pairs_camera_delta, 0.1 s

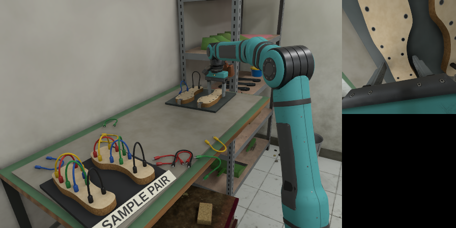R 244 -111 1351, 7 92 39, -79 -19 58, 72. Camera 490, -6 -92 -39

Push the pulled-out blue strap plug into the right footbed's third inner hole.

position x=-6 y=-17 z=-8 rotation rx=+1.1 ry=-3.0 rz=-2.1
